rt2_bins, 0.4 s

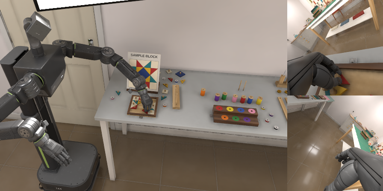R 356 -522 253, 0 0 -100, 98 -21 0, 81, tips 13 -10 103, 18 89 104, 3 90 105, -11 90 102, -24 88 86. L 659 77 29, 0 -1 -100, -67 74 -1, 5, tips 12 -30 105, 20 -45 106, 5 -48 105, -8 -33 52, -17 -33 47. Base. Camera 845 -1132 1200, -12 75 -65, 99 15 -1

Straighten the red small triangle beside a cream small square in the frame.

0 128 128 128 128 128 128 0 128 128 128 128 128 128 128 128 128 128 128 128 128 128 128 130 130 128 129 128 108 255 128 128 128 128 128 128 128 128 128 128 127 127 128 128 127 128 128 128
